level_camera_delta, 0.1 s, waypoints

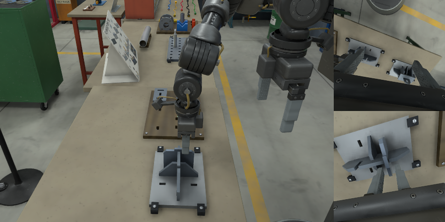R 54 544 655, 0 100 0, 6 0 100, 26. L 216 310 490, 0 100 0, 10 0 -100, 110. Camera 1482, 0 54 84, 100 0 0

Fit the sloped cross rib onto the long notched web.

R499475511500498500500 L500499501
